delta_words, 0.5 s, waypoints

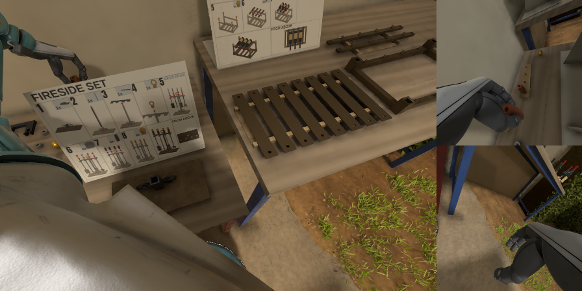R 335 683 -322, 0 100 0, 55 0 84, 50, tips 15 14 125, 21 80 125, 4 79 125. L -470 401 491, 1 98 -19, -36 -17 -92, 21, tips 15 -29 124, 21 -64 125, 4 -66 125. Base. Head 33 59. Camera 1203, 0 85 52, 100 0 0

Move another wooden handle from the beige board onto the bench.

R right 0 open 1t500500500i500500500m500500500 L left 99 down 8 near 141 tipnear 1 cw 1 close 15t501484495i499511496m500506498
